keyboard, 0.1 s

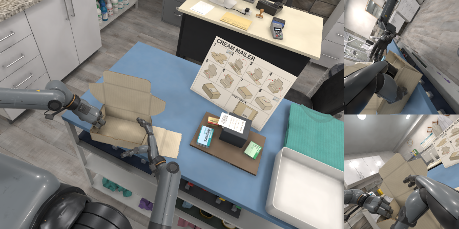R -67 793 509, -92 15 36, 31 -25 92, 96, tips 17 -29 114, 31 121 113, 6 123 115, -20 122 112. L -225 858 606, 17 94 30, -91 4 40, 3, tips 19 -39 122, 25 -60 123, 6 -56 123, -14 -42 56. Base. Camera 1767, 9 78 62, 99 -12 0

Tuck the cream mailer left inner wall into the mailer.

R> d1 f6 w5 L> x3
